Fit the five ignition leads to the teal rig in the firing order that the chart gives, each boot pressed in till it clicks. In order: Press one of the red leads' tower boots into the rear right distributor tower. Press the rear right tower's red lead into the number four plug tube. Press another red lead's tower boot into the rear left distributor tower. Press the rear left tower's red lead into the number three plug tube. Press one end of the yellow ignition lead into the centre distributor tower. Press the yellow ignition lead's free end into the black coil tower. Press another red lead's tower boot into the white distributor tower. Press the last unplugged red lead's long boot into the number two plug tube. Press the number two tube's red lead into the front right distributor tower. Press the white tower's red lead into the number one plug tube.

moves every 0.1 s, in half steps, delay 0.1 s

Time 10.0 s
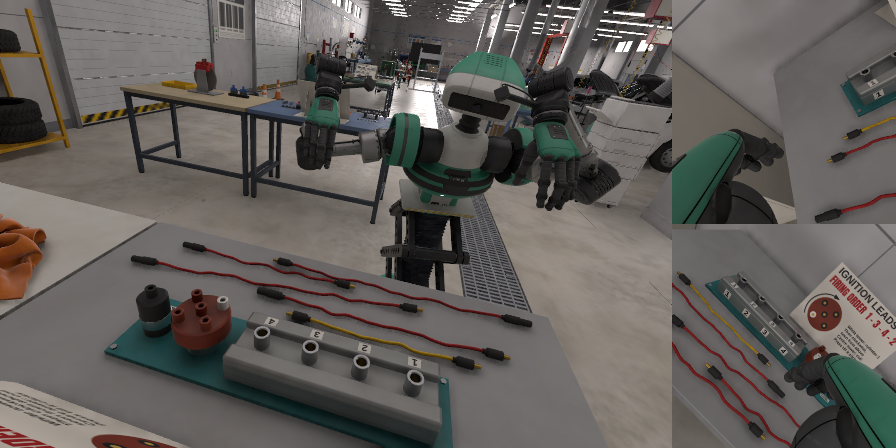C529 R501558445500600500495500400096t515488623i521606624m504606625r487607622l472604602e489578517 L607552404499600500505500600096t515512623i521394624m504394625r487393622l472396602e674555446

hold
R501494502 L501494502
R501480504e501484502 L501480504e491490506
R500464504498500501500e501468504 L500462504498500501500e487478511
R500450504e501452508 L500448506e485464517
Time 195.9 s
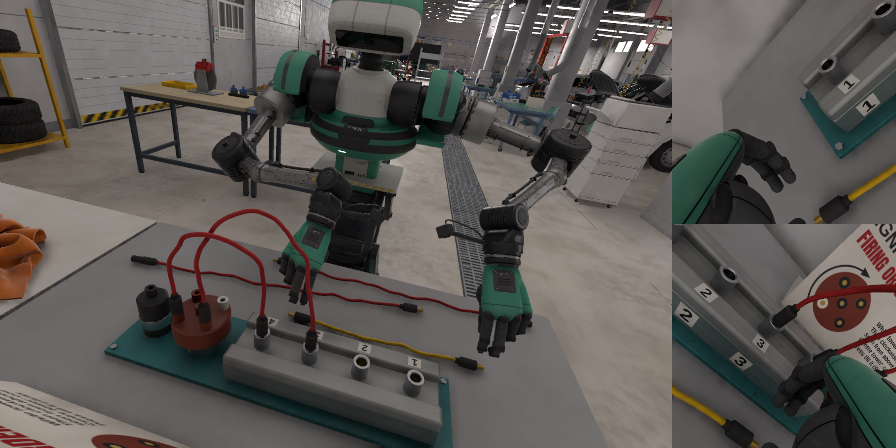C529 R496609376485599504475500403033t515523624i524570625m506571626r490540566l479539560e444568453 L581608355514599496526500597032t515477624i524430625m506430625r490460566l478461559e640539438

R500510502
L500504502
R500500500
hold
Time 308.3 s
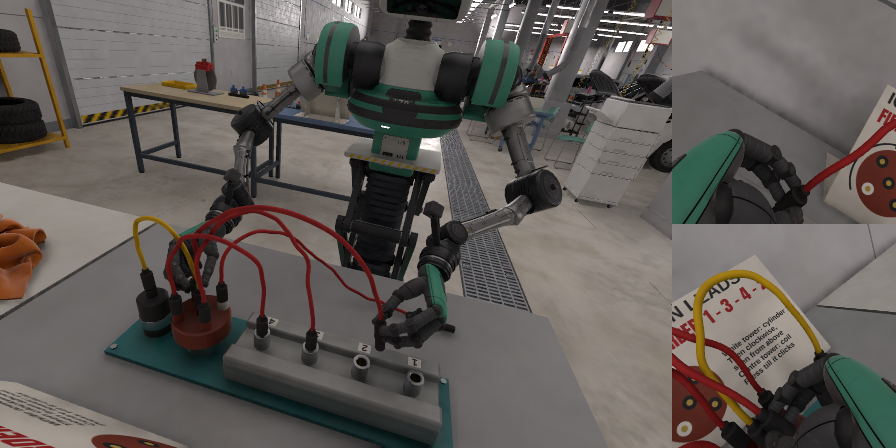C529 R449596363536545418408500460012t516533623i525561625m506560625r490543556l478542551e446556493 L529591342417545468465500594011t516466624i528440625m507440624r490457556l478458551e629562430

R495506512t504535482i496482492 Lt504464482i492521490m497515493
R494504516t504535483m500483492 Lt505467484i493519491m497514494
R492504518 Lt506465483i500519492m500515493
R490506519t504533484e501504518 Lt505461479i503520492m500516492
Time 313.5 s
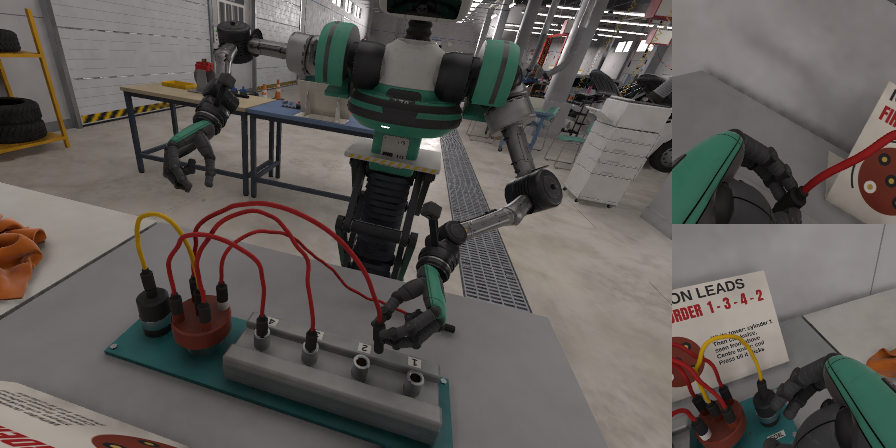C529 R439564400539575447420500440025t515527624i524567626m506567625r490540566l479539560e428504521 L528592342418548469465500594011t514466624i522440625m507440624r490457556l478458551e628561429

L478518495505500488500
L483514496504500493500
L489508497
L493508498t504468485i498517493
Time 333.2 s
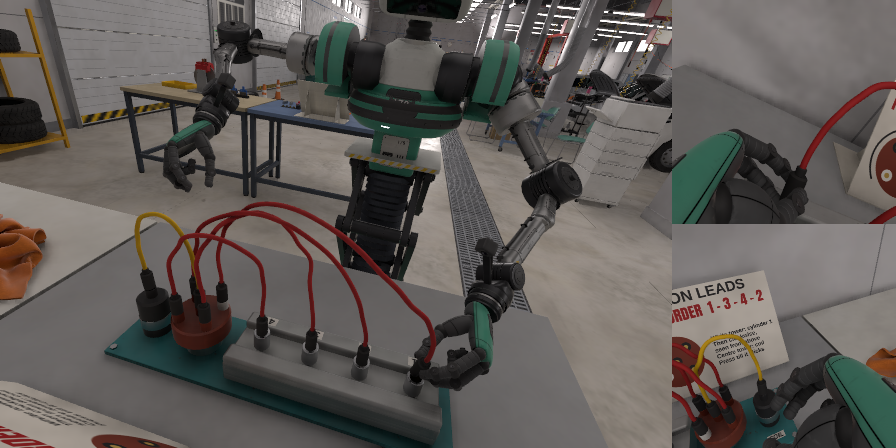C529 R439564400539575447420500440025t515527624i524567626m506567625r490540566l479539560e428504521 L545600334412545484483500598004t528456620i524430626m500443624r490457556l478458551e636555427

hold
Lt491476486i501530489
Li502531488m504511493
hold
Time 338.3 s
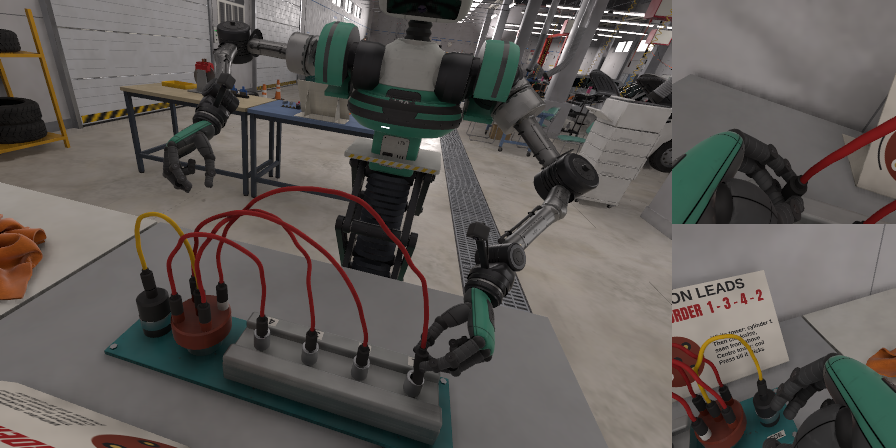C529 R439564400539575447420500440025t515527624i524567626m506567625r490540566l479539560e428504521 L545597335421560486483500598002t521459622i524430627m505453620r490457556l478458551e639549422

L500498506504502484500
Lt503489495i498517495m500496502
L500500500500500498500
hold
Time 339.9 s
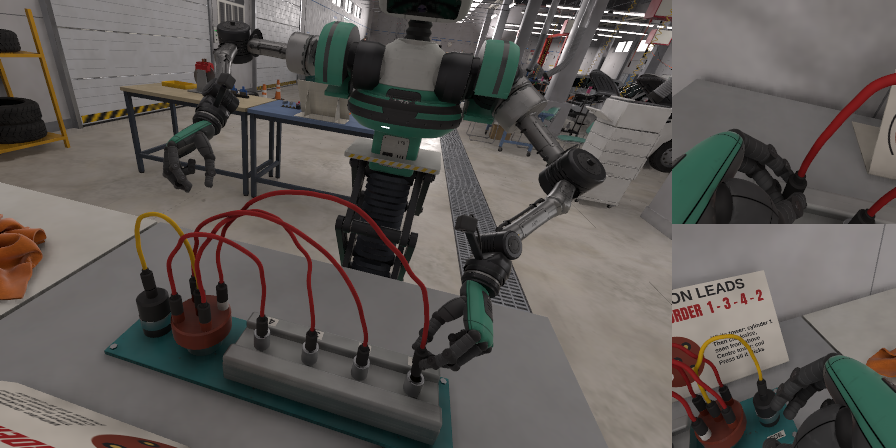C529 R439564400539575447420500440025t515527624i524567626m506567625r490540566l479539560e428504521 L545597336428568487483500599001t525458622i523430627m505452620r490457556l478458551e639546420

hold
L502504500t500489495
L503508497
L503508497
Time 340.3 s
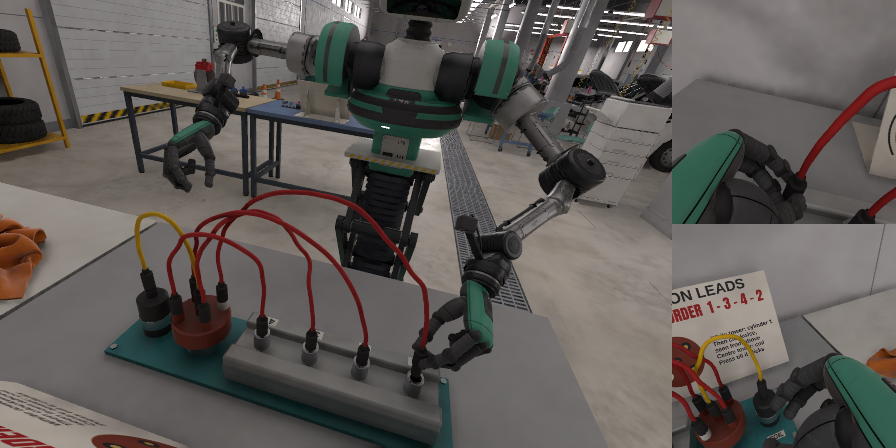C529 R439564400539575447420500440025t515527624i524567626m506567625r490540566l479539560e428504521 L545597336428568487483500599002t524458622i523430627m505452620r490457556l478458551e639546420

L501506498t501487495i498517495
L498504499t502486494i498518495m500497501
L497504497t502485494i498519495m500499501
L497502495m500498502
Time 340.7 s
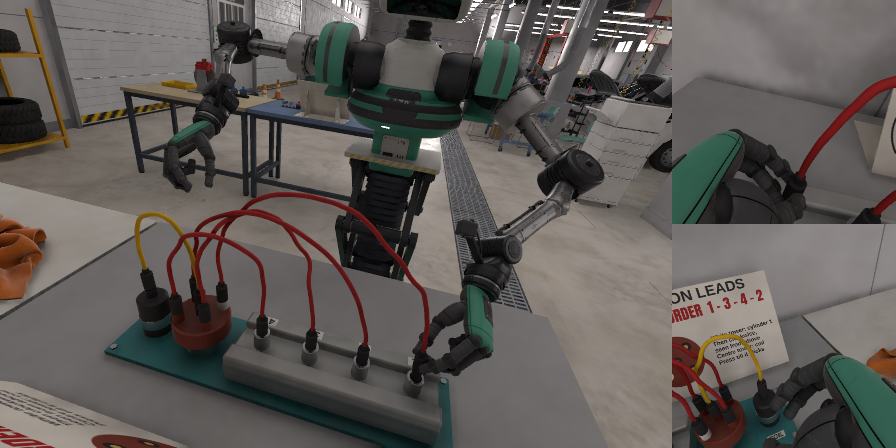C529 R439564400539575447420500440025t515527624i524567626m506567625r490540566l479539560e428504521 L545599336428568487483500599001t524458622i523430627m505452620r490457556l478458551e638547420

L497502495
L495500497t500487495i498518495
L494502500t499490496i499517495m501496502
L496502499t498492497i499516496m501495503
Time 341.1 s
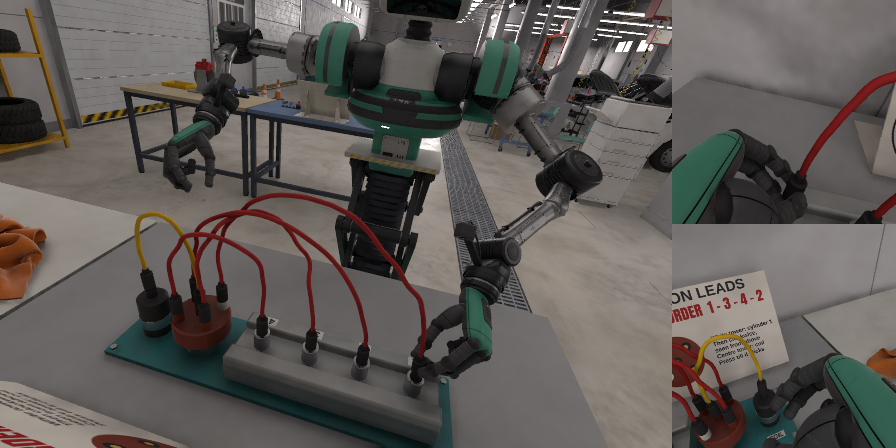C529 R439564400539575447420500440025t515527624i524567626m506567625r490540566l479539560e428504521 L545599335428568487483500599001t525458622i523430627m505453620r490457556l478458551e637547420

L498504499t497493497i499515496m501494503
L500504498t497493498m500494504
Lm500493504
Lt498490496m500494504
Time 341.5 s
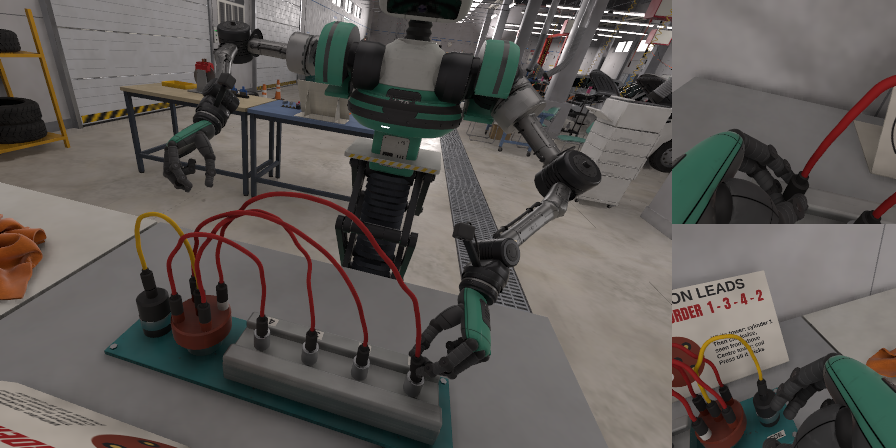C529 R439564400539575447420500440025t515527624i524567626m506567625r490540566l479539560e428504521 L544600335428568487483500599002t525459622i523431627m505454619r490457556l478458551e636547420

hold
Lt498491496m501493504
L502504501499500504500t498490496
L505506503499500511500t499488496i498516496m501494504
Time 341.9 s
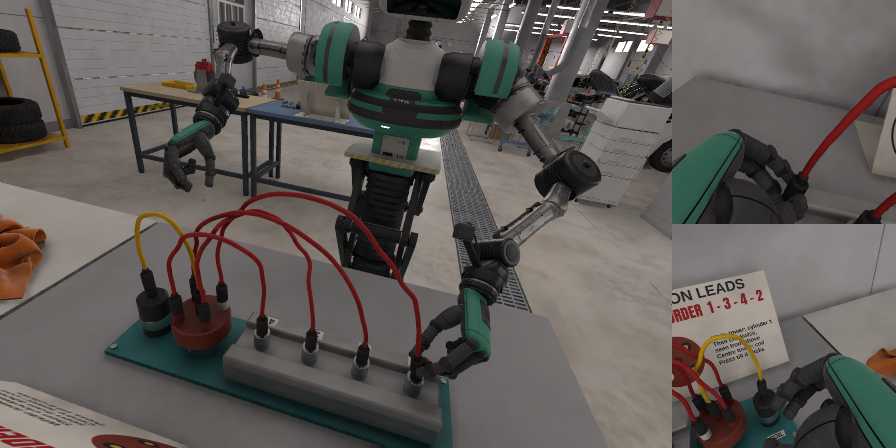C529 R439564400539575447420500440025t515527624i524567626m506567625r490540566l479539560e428504521 L544600335428568487483500599001t525459622i523431627m505454619r490457556l478458551e636547420

L505506505497500513500t499486495m500495504
L505506505497500513500i498517495m500495503
L503506505497500511500t499489496i498516496
L503508505499500511500t498492497m500494503
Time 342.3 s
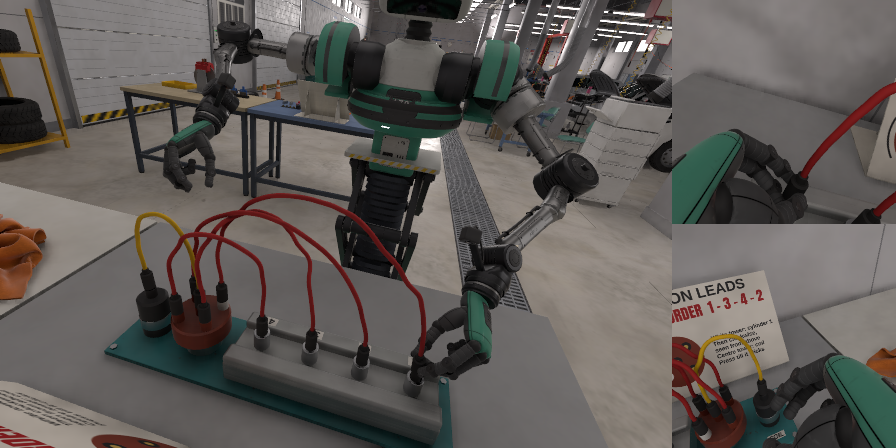C529 R439564400539575447420500440025t515527624i524567626m506567625r490540566l479539560e428504521 L545600336423562487483500599001t525458622i523431627m505453620r490457556l478458551e638549422

L503510503499500511500t497493497i499515496
L503514503499500511500t497494498i499514497
L500516502498500509500m501494504
L500518502500500506500t498491497
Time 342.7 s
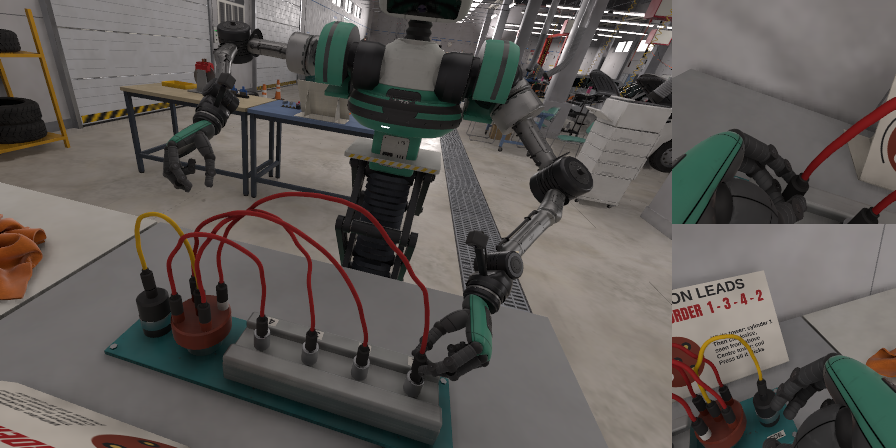C529 R439564400539575447420500440025t515527624i524567626m506567625r490540566l479539560e428504521 L546601336418556486483500599002t524460623i525431627m505452620r490457556l478458551e638552425

L500520500500500506500
L498520500t498493497m500493504
L498512499500500502500t497495498i498512497
Lt496496499m500492505
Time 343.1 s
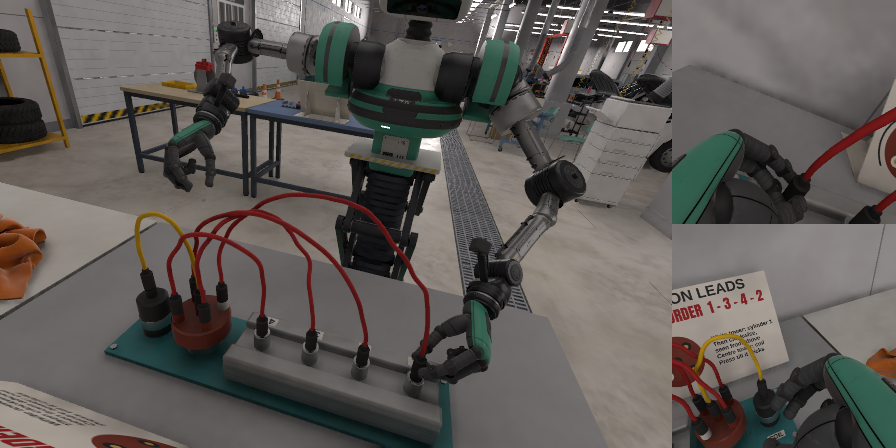C529 R439564400539575447420500440025t515527624i524567626m506567625r490540566l479539560e428504521 L546603337416552485483501599003t524460623i525431627m506453620r490457556l478458551e637555427

Lt497495498m501493504
Lt499492497i497513496m501494503
Lt499492497m501493504
Lt499494498i498509498m500495503
L500502500t500498500i500503500m500498502
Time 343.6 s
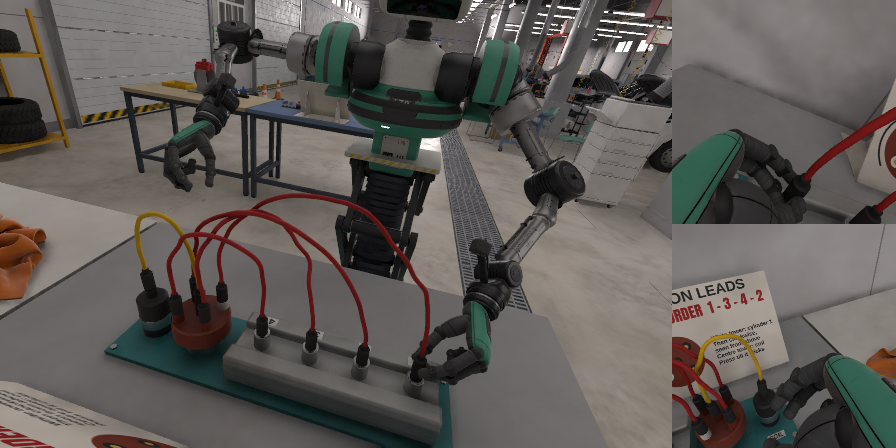C529 R439564400539575447420500440025t515527624i524567626m506567625r490540566l479539560e428504521 L546603336415551485483501599003t522460623i525432627m506453619r490457556l478458551e637555427

L504498499t500501500i500499500m500499500
L505496495t500502500i500499500m500499500
L506492492500500502500t500502500i500499500m500498500
L502490491500500506500t500502500i500498500m500497501
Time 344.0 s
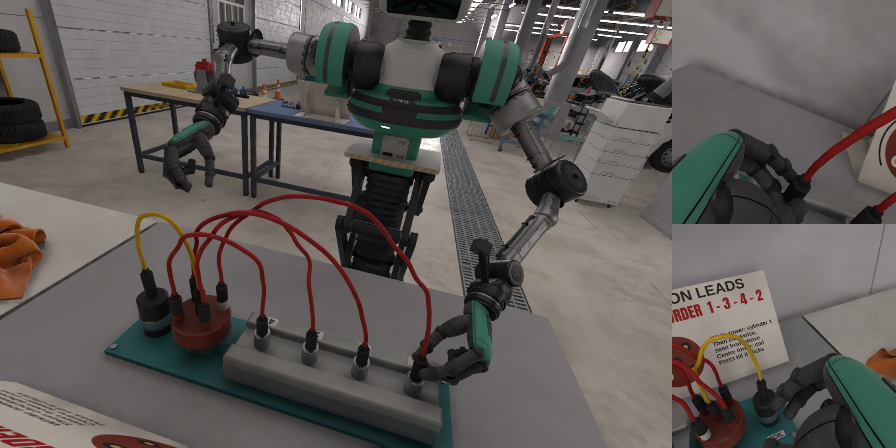C529 R439565400539575447420500440025t515527624i524567626m506567625r490540566l479539560e428504521 L547603336416552486483500599006t522462623i525430627m505452619r490457556l478458551e638554427

L498492492499500511500t499506500i500496499m500491502r500501501l500501501
L490492494498500509500t496510501i499498499m501485504r500501502
L485494498t494511501i499502499m501481505r500502506l500501504
L485494500t495506500m501480506r500501504l501503505
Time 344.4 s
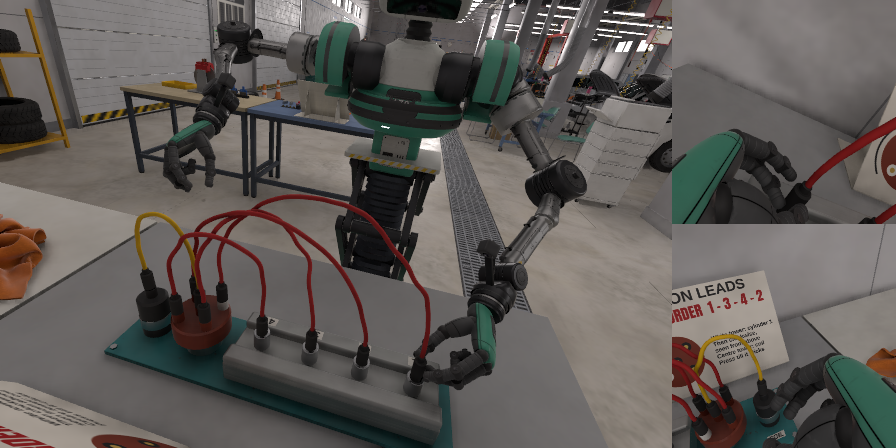C529 R439564400539575447420500440025t515527624i524567626m506567625r490540566l479539560e428504521 L547601335413547485483500599017t521469624i525427626m505446620r490458557l478459551e637554426

Lt497502500i499503499m501482505r500501507l501502506
L498500499m500497501r500501505
Li500501500m500504500r500501503l500500503
Lt499497500i500503500m500503500r500500502
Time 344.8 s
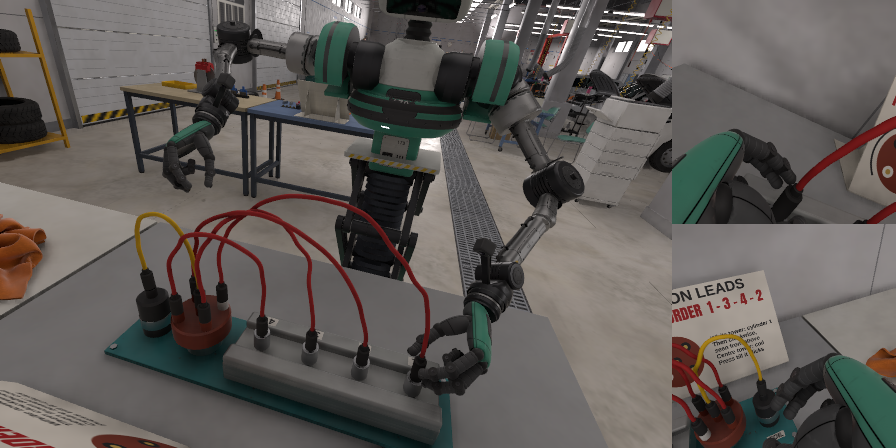C529 R438565400539575447420500440025t515527624i524567626m506567625r490540566l479539560e428504521 L545601334413547485483500599031t516475624i524431625m507426626r490459564l479461558e636555426

Lt499491500i500509500m500506500r500500501
Lt500489500i500511500m500511500
Lt500496500i500506500m500512500
Lt500501500i500499500m500506500
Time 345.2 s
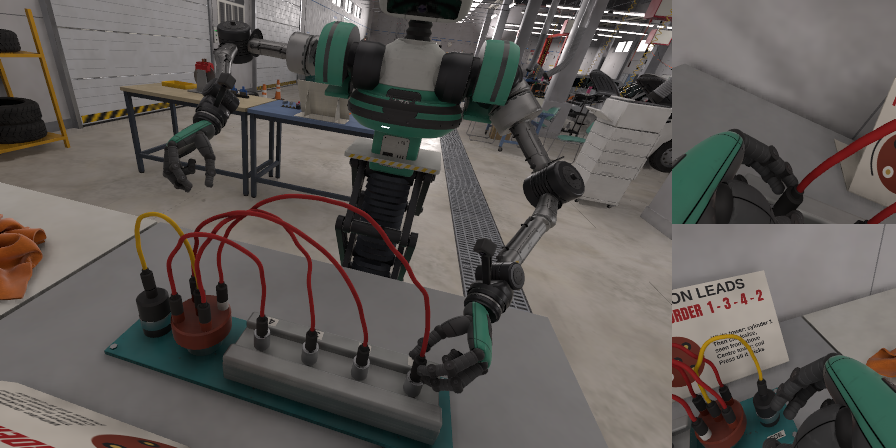C529 R439564400539575447420500440025t515527624i524567626m506567625r490540566l479539560e428504521 L545601334413547485483500599017t515468625i524438626m507435626r490460566l478461559e636555426

Lt501491497i499507498m499504498
Lt503473490i497515495m499511494r500500497l501499498
Lt505460480i496522491m499518490
Lt506457476i496524489m499520488r500500497l501499497
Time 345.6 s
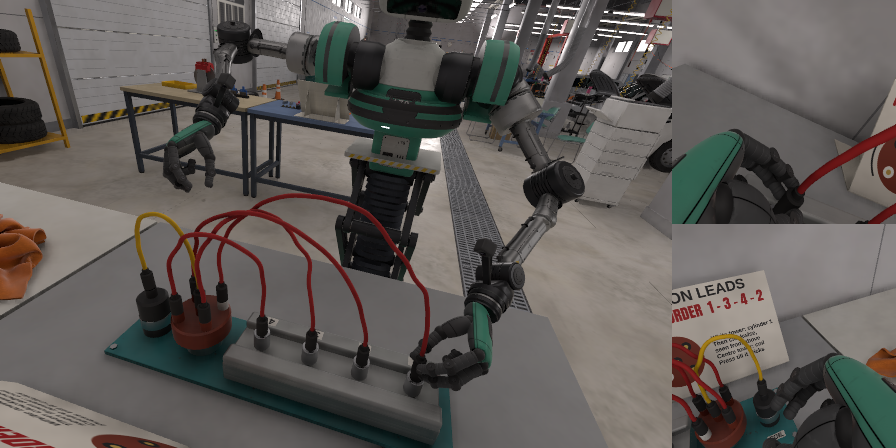C529 R439564400539575447420500440025t515527624i524567626m506567625r490540566l479539560e428504521 L545601334413547485483500599013t515467624i524440626m506439626r490460565l478461559e636555426

Lm498520489r500500497
Lr500500497l500500498
Lt507459477i500525489r500500497l500500498
Lt506460479i500523490m496519490r500500497l500500498
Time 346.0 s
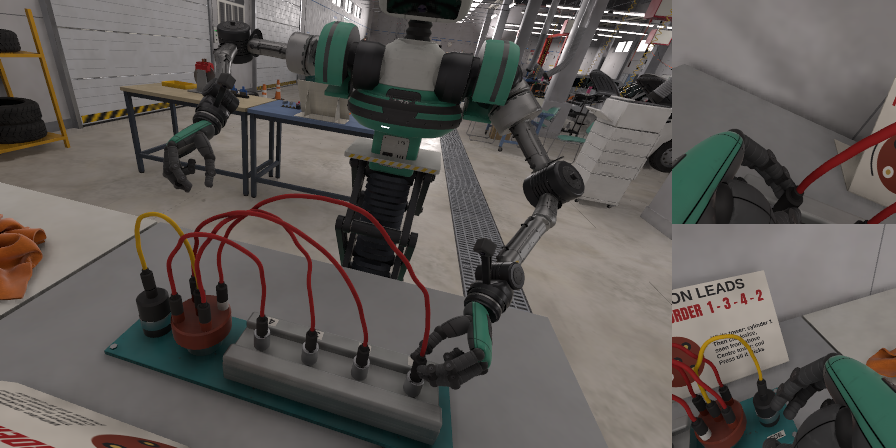C529 R439564400539575447420500440025t515527624i524567626m506567625r490540566l479539560e428504521 L545601334413547485483500599011t514466624i520440626m509439625r490460561l479460556e636555426

Lt506463481i500522491m496518491l500499498
Lt505465483i500520492m497516492r500499497l500499498
Lt505466484l500499498
Lt503468486i495517493m500514494l500499498
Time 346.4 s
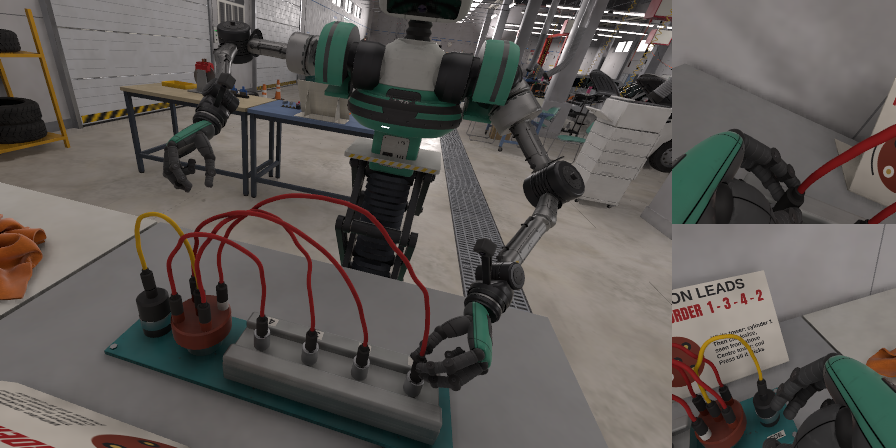C529 R439564400539575447420500440025t515527624i524567626m506567625r490540566l479539560e428504521 L545601335413547485483500599011t515466624i526440626m505440625r490459558l478459553e636555426

Lt504471487i497517493m501513494r499499499
L498508500500504500500
L500516498500508500500t503472488i497516494m500512495r500498499
L500522498500510500500t503471487i497517493m498513494
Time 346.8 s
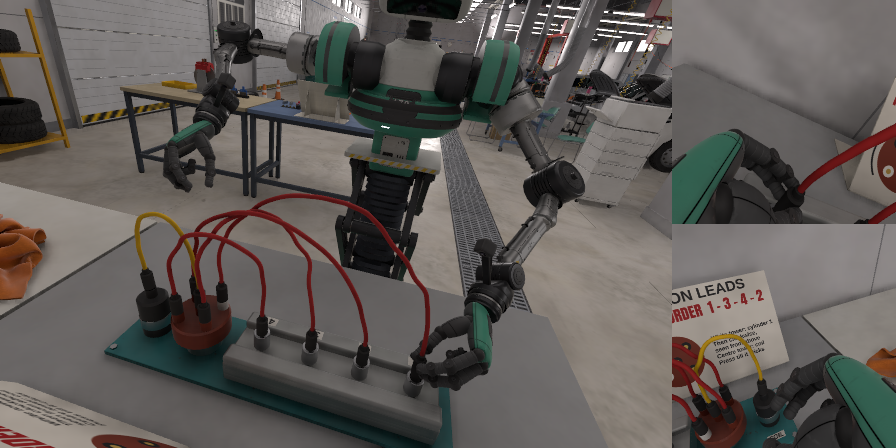C529 R439564400539575447420500440025t515527624i524567626m506567625r490540566l479539560e428504521 L545601334413547486484500599011t516466624i524440626m507439625r490458556l478458551e636554426

L498528500t502469486i496518493m498514494
L497530503501494498500
L496532507503480497500t503466484i496520492m499516493
L498536509503474497500t503465483i497522491m499517492
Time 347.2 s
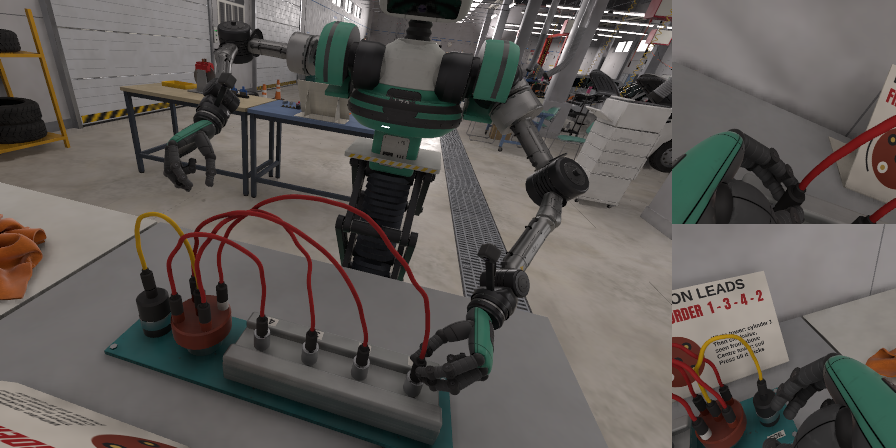C529 R439564401539575447420500440025t515527624i524567626m506567625r490540566l479539560e428504521 L545602334412546488487501599011t517466624i523439626m506440625r490457556l478458551e635554424

L498534507503478497500t503464482
L497526503504498499500
L498522499501516498500
L500520498501518498500t502466483i494521491m500516492
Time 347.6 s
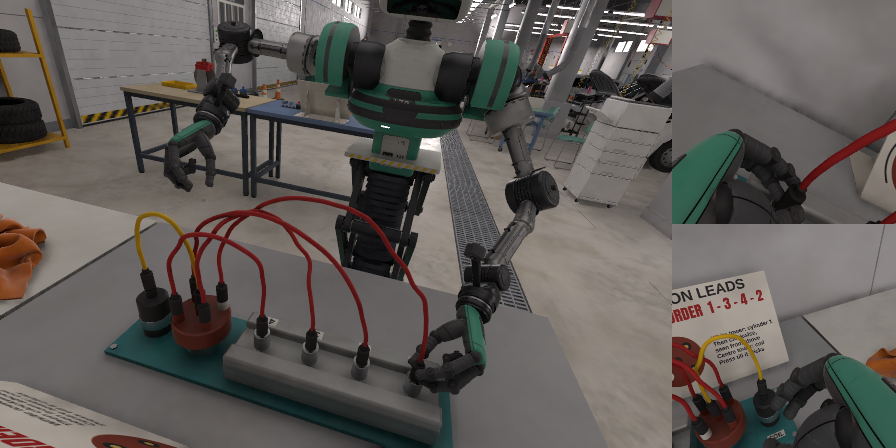C529 R439564401539575447420500440025t515527624i524567626m506567625r490540566l479539560e428504521 L545604334414546478475501597011t518465624i526439626m505440625r490457556l478458551e631563432

hold
hold
hold
L497508503t500473489i497516494m499511495
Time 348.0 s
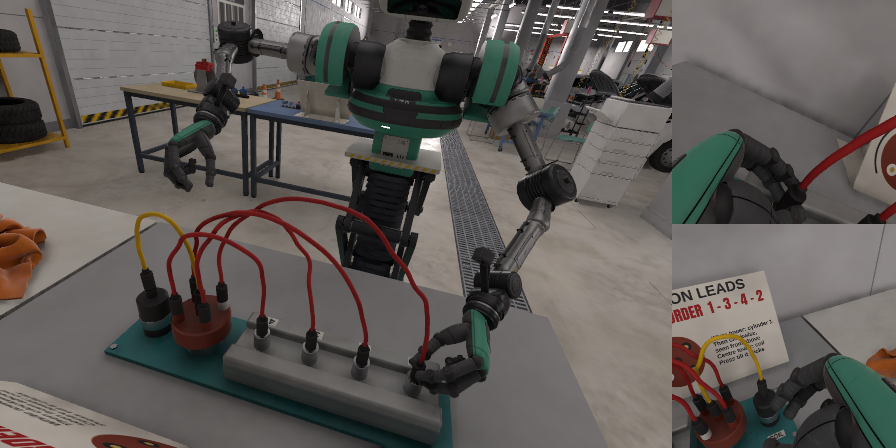C529 R439564400539575447420500440025t515527624i524567626m506567625r490540566l479539560e428504521 L546604334412546484483501599011t519466624i524439626m506440624r490457556l478458551e634557427

L497498503t500491497i499505498m500504498
L505492503t500501500i500499500m501500500
L514486505t501501500m500499500
L533472508t501502500i500499500m500499500
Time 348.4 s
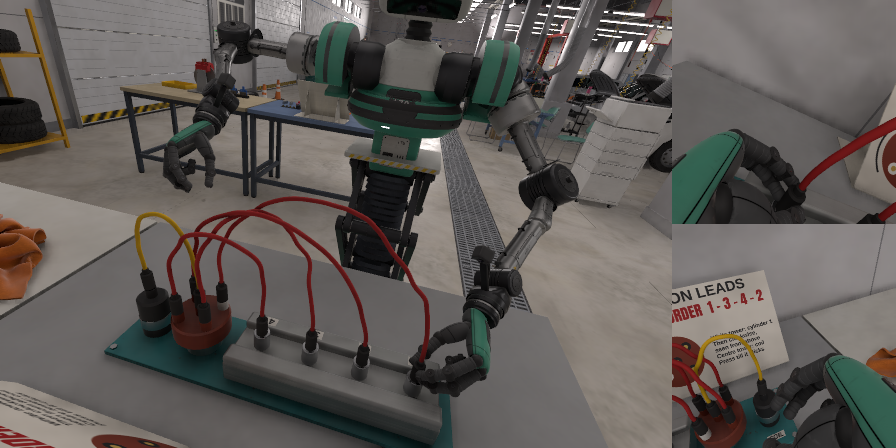C529 R439565400539575447420500440025t515527624i524567626m506567625r490540566l479539560e428504521 L546604334413547485483500599014t518467624i525437626m506439625r490457556l478458551e635557427

L553460515t501502500i500498500m500498500
L571452521501502496500t500506500i500494500m500494500r500501501l500501501
L581446525500504494500t498508500i499492499m500491500r500501502l500500503
L586444528500504494500t497506500i499495499m500494500r500502506l500501504
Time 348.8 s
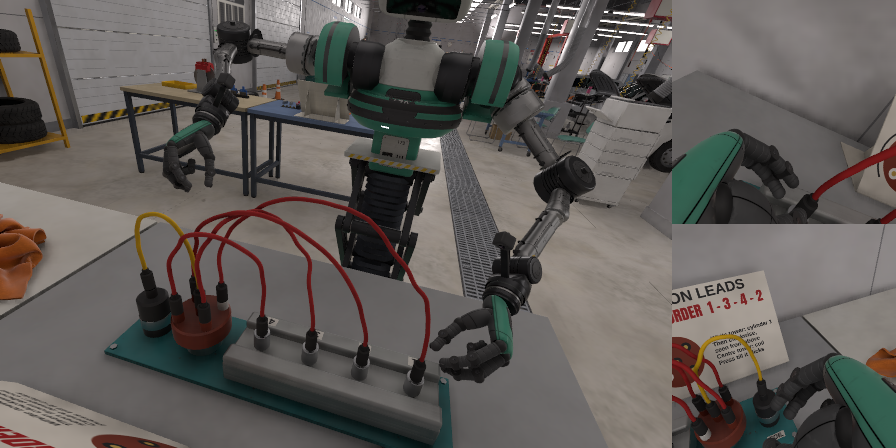C529 R439564400539575447420500440025t515527624i524567626m506567625r490540566l479539560e428504521 L556597337414548485483500599020t519470624i525434626m506436625r490457556l478458551e646551429

L582446531502504493500m500497501r500501504l501503504
L564456525r500503504l501502505
L541468516501504496500t499501500r500502503
L521486509r500501503
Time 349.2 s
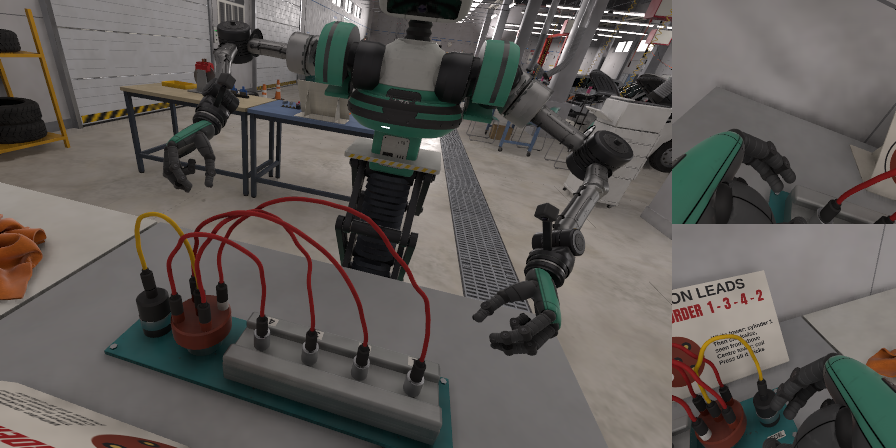C529 R439564400539575447420500440025t515527624i524567626m506567625r490540566l479539560e428504521 L572586343416552487485500599031t516476624i524429625m506430625r490460561l479461556e661535434

Ll500500502
hold
L500498500r500499501
Lr500499501
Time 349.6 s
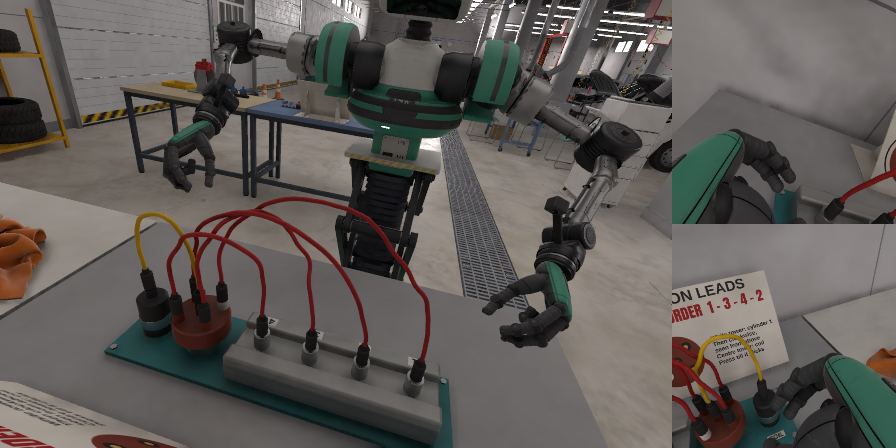C529 R439565400539575447420500440025t515527624i524567626m506567625r490540566l479539560e428504521 L575585344416553488486500599032t515477624i524429625m506430625r490461564l479461560e663531434

Lr500499501
hold
hold
hold
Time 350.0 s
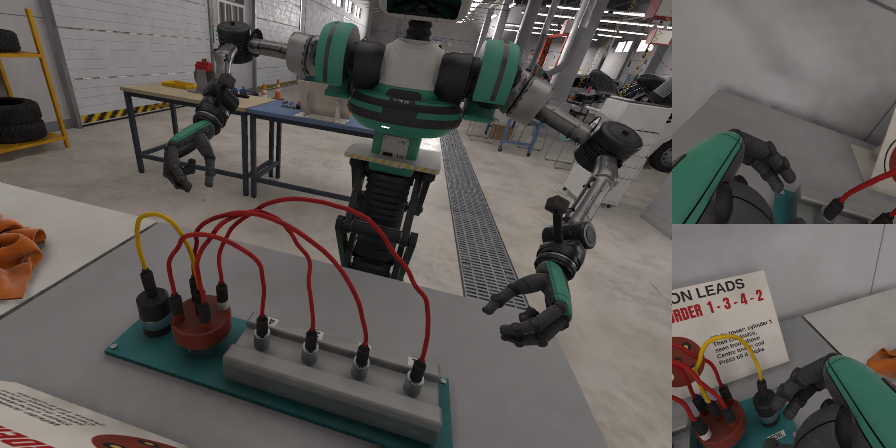C529 R439564400539575447420500440025t515527624i524567626m506567625r490540566l479539560e428504521 L575584344416553488486500599032t515477624i524429625m506430625r491460566l478461560e663531434

hold
hold
hold
hold
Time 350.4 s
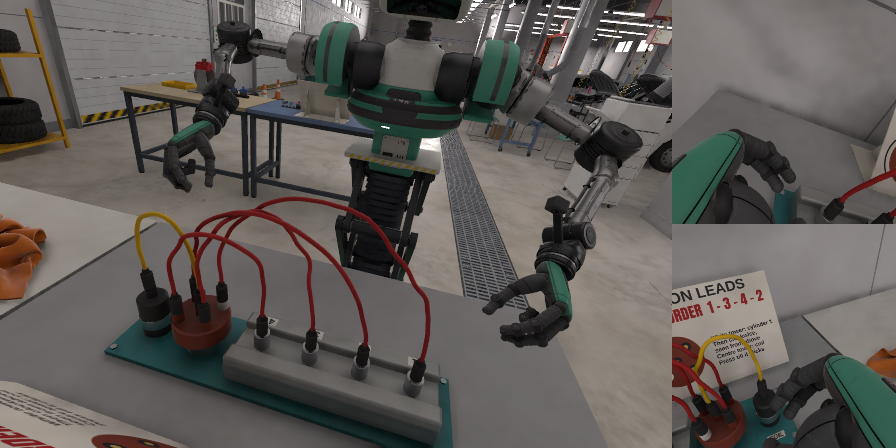C529 R439564400539575447420500440025t515527624i524567626m506567625r490540566l479539560e428504521 L575585344416553488486500599032t515477624i524429625m506430625r491460566l478461560e663531434

done
